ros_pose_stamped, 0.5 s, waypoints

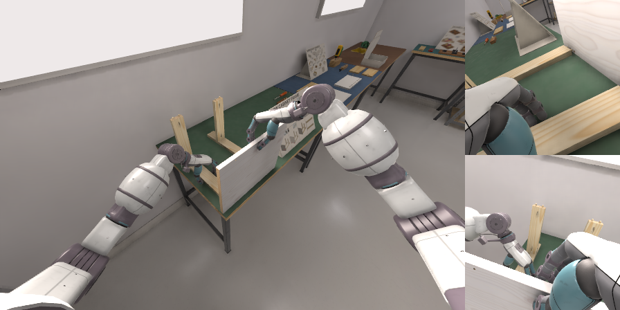R 608 -76 1104, -24 27 -93, 68 73 4, 12, tips 21 45 153, 34 78 154, 9 77 154. L 651 154 826, -12 -13 -98, -73 68 0, 70, tips 21 -14 153, 34 -105 155, 9 -104 154. Base. Head 2 46. Camera 127 3 1537, 69 3 -72, 4 -100 0
right_pose: {position: {x: 0.6084, y: -0.0758, z: 1.1044}, orientation: {x: -0.356, y: -0.916, z: -0.083, w: 0.161}}
right_gripper: {position: 0.0120}
right_thumb: {thumb_x: 0.0211, thumb_y: 0.0449, thumb_z: 0.1528}
right_index: {index_x: 0.0337, index_y: 0.0776, index_z: 0.1538}
right_middle: {middle_x: 0.0089, middle_y: 0.0770, middle_z: 0.1542}
left_pose: {position: {x: 0.6509, y: 0.1536, z: 0.8260}, orientation: {x: 0.395, y: -0.914, z: 0.037, w: 0.082}}
left_gripper: {position: 0.0699}
left_thumb: {thumb_x: 0.0213, thumb_y: -0.0142, thumb_z: 0.1528}
left_index: {index_x: 0.0335, index_y: -0.1048, index_z: 0.1546}
left_middle: {middle_x: 0.0091, middle_y: -0.1041, middle_z: 0.1545}
base: {forward: 0.0000, left: 0.0000, turn_left: 0.000}
head: {pan: 0.036, tilt: 0.802}

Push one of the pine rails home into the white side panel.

right_pose: {position: {x: 0.6074, y: -0.0757, z: 1.1042}, orientation: {x: -0.356, y: -0.917, z: -0.084, w: 0.161}}
right_gripper: {position: 0.0000}
right_thumb: {thumb_x: 0.0253, thumb_y: 0.0727, thumb_z: 0.1411}
right_index: {index_x: 0.0319, index_y: 0.0649, index_z: 0.1493}
right_middle: {middle_x: 0.0082, middle_y: 0.0633, middle_z: 0.1485}
left_pose: {position: {x: 0.6509, y: 0.1536, z: 0.8252}, orientation: {x: 0.395, y: -0.914, z: 0.037, w: 0.081}}
left_gripper: {position: 0.0626}
left_thumb: {thumb_x: 0.0211, thumb_y: -0.0181, thumb_z: 0.1528}
left_index: {index_x: 0.0336, index_y: -0.0994, index_z: 0.1546}
left_middle: {middle_x: 0.0091, middle_y: -0.0992, middle_z: 0.1545}
base: {forward: 0.0000, left: 0.0001, turn_left: 0.000}
